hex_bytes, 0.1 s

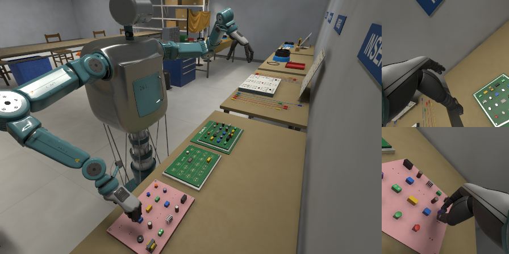R -193 622 396, 3 100 -2, 87 -3 -50, 4, tips 15 32 124, 16 58 126, 6 44 68. L 261 233 1069, 0 100 0, -88 0 48, 96, tips 15 12 123, 21 -106 124, 4 -106 125. Base. Camera 682, 1 53 85, 100 -1 0

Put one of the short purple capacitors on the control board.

9268097F3800800800FFF800800800800800800800800800800800800800800800000800800800800800800800800800800800800
